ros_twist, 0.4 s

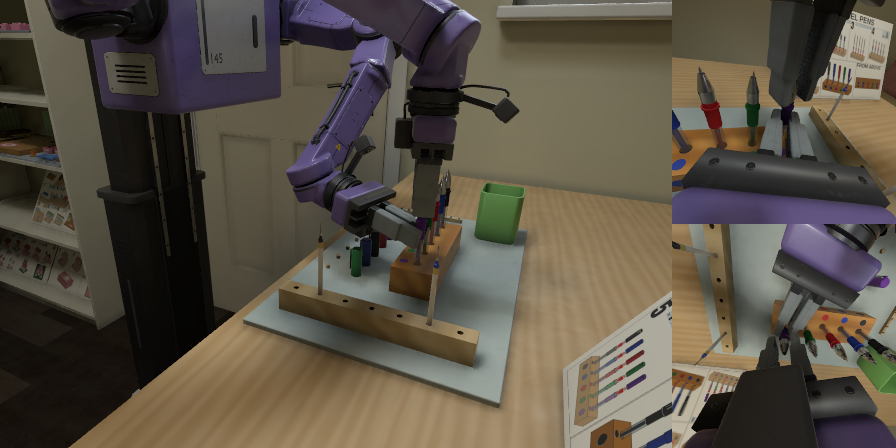R 525 -142 142, 0 -1 -100, -28 96 -1, 20. L 518 -140 94, 93 -31 -20, -31 -95 0, 12. Base. Camera 630 -701 333, -36 86 -37, 92 39 2

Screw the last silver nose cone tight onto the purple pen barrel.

right_twist: {linear: {x: -0.001, y: 0.001, z: 0.000}, angular: {x: 0.00, y: 0.00, z: -0.02}}
right_gripper: {position: 0.000}
left_twist: {linear: {x: 0.000, y: 0.000, z: 0.000}, angular: {x: 0.00, y: 0.00, z: 0.00}}
left_gripper: {position: 0.000}
cmd_vel: {linear: {x: 0.000, y: 0.000}, angular: {z: 0.000}}
